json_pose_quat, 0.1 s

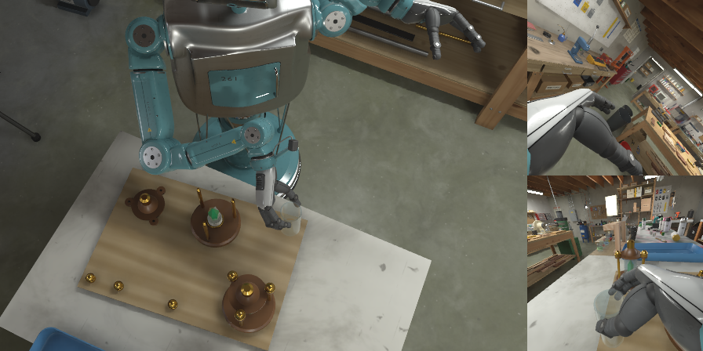R 560 49 145, 44 55 -71, 78 -62 0, 47, tips 16 11 124, 24 72 125, 7 73 125. L 382 423 499, 96 22 -15, 25 -94 23, 96, tips 15 12 123, 21 -106 124, 4 -106 125. Camera 1025 -99 1437, -41 7 -91, 16 99 0
{"right": {"position": [0.560, 0.049, 0.145], "rotation": [0.166, -0.832, -0.403, -0.343], "gripper": 0.047, "thumb": [0.016, 0.011, 0.124], "index": [0.024, 0.072, 0.125], "middle": [0.007, 0.073, 0.125]}, "left": {"position": [0.382, 0.423, 0.499], "rotation": [0.003, 0.739, 0.171, 0.652], "gripper": 0.096, "thumb": [0.015, 0.012, 0.123], "index": [0.021, -0.106, 0.124], "middle": [0.004, -0.106, 0.125]}}

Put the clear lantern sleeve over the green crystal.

{"right": {"position": [0.560, 0.048, 0.152], "rotation": [0.174, -0.823, -0.421, -0.339], "gripper": 0.032, "thumb": [0.016, 0.032, 0.122], "index": [0.023, 0.062, 0.123], "middle": [0.006, 0.062, 0.122]}}
